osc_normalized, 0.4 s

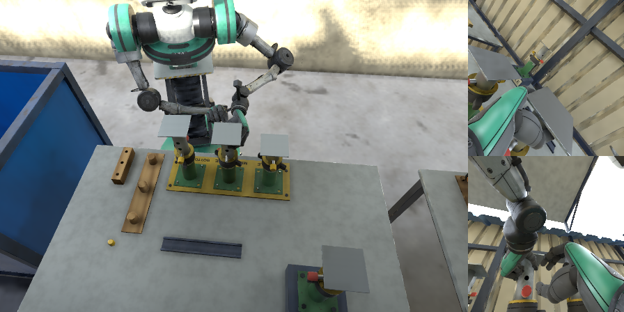R 456 137 225, 99 5 9, -7 -35 93, 31, tips 15 24 124, 24 70 125, 6 70 126, -10 40 66, -21 39 60. L 580 129 280, 61 -78 -14, -79 -61 2, 34, tips 14 -22 124, 24 -70 125, 6 -72 125, -10 -43 56, -22 -41 51. Base. Camera 1219 67 1074, -58 8 -81, 16 99 -1

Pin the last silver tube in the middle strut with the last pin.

[0.000, 0.000, 0.000, 0.000, 0.000, 0.000, 0.36, 0.000, 0.000, 0.000, 0.000, 0.000, 0.000, 0.000, 0.000, 0.000, 0.000, 0.000, 0.000, 0.000, 0.000, 0.000, 0.001, -0.001, -0.068, -0.004, 0.000, -0.026, 0.61, 0.000, 0.000, 0.000, 0.000, 0.000, 0.000, 0.000, 0.000, 0.000, 0.000, 0.000, 0.000, 0.000, 0.000, 0.000, 0.000, 0.000, 0.000]
